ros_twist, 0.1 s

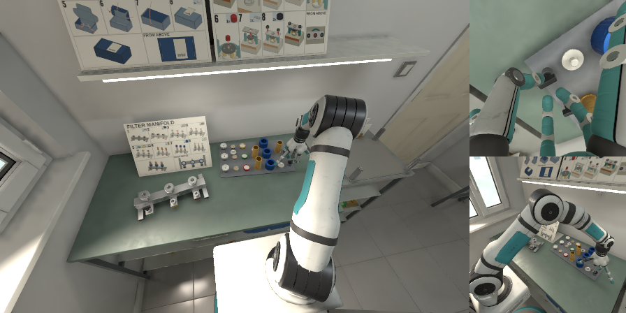R 587 -266 70, 0 0 -100, 100 -2 0, 27, tips 0 -22 147, 111 -36 130, 12 17 147, -13 17 147, -111 -36 130. Base. Camera 19 171 817, 65 -12 -75, -18 -98 0

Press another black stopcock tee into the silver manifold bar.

twist: {linear: {x: 0.005, y: -0.001, z: -0.060}, angular: {x: 0.00, y: 0.00, z: 0.00}}
gripper: {position: 0.027}
thumb: {thumb_x: 0.000, thumb_y: 0.000, thumb_z: 0.000}
index: {index_x: 0.000, index_y: 0.000, index_z: 0.000}
middle: {middle_x: 0.000, middle_y: 0.000, middle_z: 0.000}
ring: {ring_x: 0.000, ring_y: 0.000, ring_z: 0.000}
little: {little_x: 0.000, little_y: 0.000, little_z: 0.000}
cmd_vel: {linear: {x: 0.000, y: 0.000}, angular: {z: 0.00}}
